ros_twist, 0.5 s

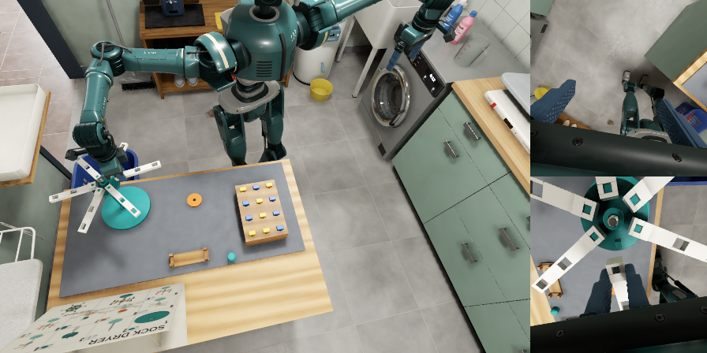R 164 -647 251, 1 1 -100, -98 22 0, 19. L 414 302 463, 0 0 -100, 0 -100 0, 110. Base. Camera 760 -591 1070, -35 34 -87, 59 80 7

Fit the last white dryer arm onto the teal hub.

right_twist: {linear: {x: -0.015, y: -0.012, z: 0.003}, angular: {x: 0.01, y: -0.01, z: -0.08}}
right_gripper: {position: 0.000}
left_twist: {linear: {x: 0.000, y: 0.000, z: 0.000}, angular: {x: 0.00, y: 0.00, z: 0.00}}
left_gripper: {position: 0.110}
cmd_vel: {linear: {x: 0.000, y: 0.000}, angular: {z: 0.000}}
